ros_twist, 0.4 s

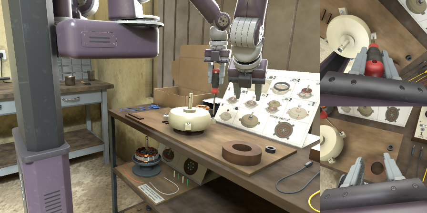R 388 -293 221, 59 28 -76, 45 -89 2, 46. L 494 -74 228, 0 0 -100, 47 -88 0, 32. Base. Camera -242 -705 352, 57 78 -24, 81 -59 1

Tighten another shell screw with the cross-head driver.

right_twist: {linear: {x: 0.001, y: 0.000, z: 0.000}, angular: {x: 0.00, y: 0.00, z: 0.00}}
right_gripper: {position: 0.046}
left_twist: {linear: {x: 0.001, y: 0.000, z: 0.016}, angular: {x: 0.00, y: -0.01, z: 0.80}}
left_gripper: {position: 0.022}
cmd_vel: {linear: {x: 0.000, y: 0.000}, angular: {z: 0.000}}
